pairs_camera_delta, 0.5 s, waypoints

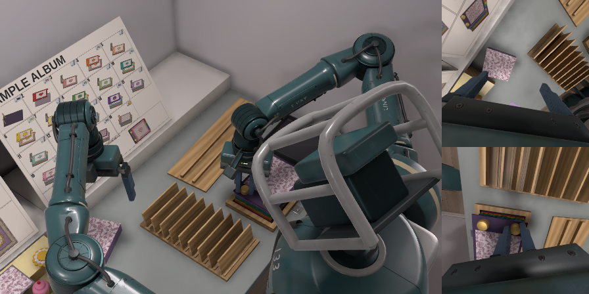R 57 95 1283, -1 71 70, -97 -18 17, 20. L -247 99 1155, 12 74 66, 99 0 -17, 110. Base. Camera 1037, 0 -71 -70

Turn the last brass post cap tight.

R: position x=+0 y=+0 z=+0 rotation rx=+0.0 ry=+10.5 rz=+10.3 grip=-9 | base forward=+0 left=+0 turn_left=+0.0
